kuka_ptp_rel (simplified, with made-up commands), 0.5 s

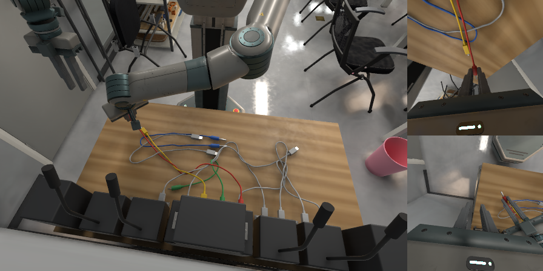R joints 103 74 -104 127 -96 80 -127, 497 -402 204, 17 0 -99, 0 100 0, 30. L joints 79 -9 -97 66 106 -69 -66, 511 -254 78, -32 -30 -90, 69 -72 0, 14. Torso joints 762. Base. Camera 933 81 693, -52 -7 -85, -13 99 0

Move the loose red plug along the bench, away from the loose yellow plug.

R: PTP_REL {A1 0.00, A2 0.02, A3 0.00, A4 -0.03, A5 0.01, A6 -0.01, A7 -0.05}
L: PTP_REL {A1 -1.90, A2 -1.80, A3 -2.28, A4 -6.17, A5 -3.74, A6 11.89, A7 19.64}
L: GRIP(0.0)
